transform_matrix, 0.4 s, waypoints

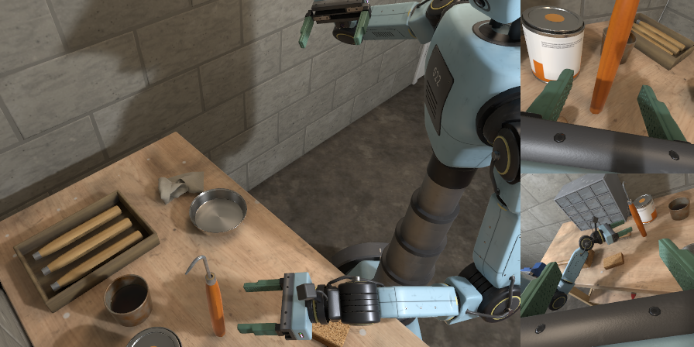R 323 -76 451, 26 91 -33, 89 -36 -28, 110. L 469 369 130, 96 -5 -28, -6 -100 0, 73. Camera 423 739 873, 4 -70 -71, -100 -5 0
right matrix: 0.373 0.891 0.259 0.323 0.226 -0.358 0.906 -0.076 0.900 -0.279 -0.335 0.451; gripper: 0.110
left matrix: 0.282 -0.056 0.958 0.469 -0.015 -0.998 -0.054 0.369 0.959 0.001 -0.283 0.130; gripper: 0.073

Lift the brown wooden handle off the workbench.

left matrix: 0.283 -0.055 0.957 0.529 -0.014 -0.998 -0.053 0.363 0.959 0.002 -0.284 0.108; gripper: 0.048
